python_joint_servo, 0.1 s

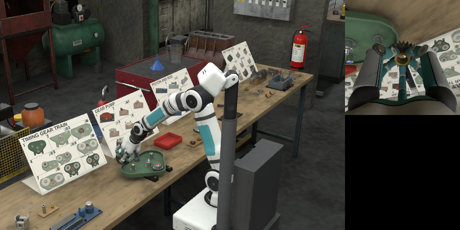R joints 3 16 115 1 16 -12, 662 -32 135, 55 -3 -84, 83 14 54, 31, tips 0 -25 145, 23 -7 145, 13 18 145, -13 18 144, -23 -7 145. Torso joints 627. Base. Camera -710 1381 1247, 55 -73 -41, -80 -60 0
arm.servo_j([0.058, 0.277, 2.012, 0.024, 0.272, -0.207])
arm.gripper.move(0.031)
arm.move_thumb(0.000, -0.025, 0.145)
arm.move_index(0.023, -0.007, 0.145)
arm.move_middle(0.013, 0.018, 0.145)
arm.move_ring(-0.013, 0.018, 0.144)
arm.move_little(-0.023, -0.007, 0.145)
torso.move(0.627)
base.move(0.000, 0.000, 0.000)

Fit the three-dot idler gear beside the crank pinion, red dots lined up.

arm.servo_j([0.104, 0.288, 1.960, -0.005, 0.403, -0.096])
arm.gripper.move(0.016)
arm.move_thumb(0.000, -0.003, 0.132)
arm.move_index(-0.008, 0.001, 0.124)
arm.move_middle(-0.003, -0.007, 0.126)
arm.move_ring(0.004, -0.003, 0.127)
arm.move_little(0.006, 0.001, 0.125)
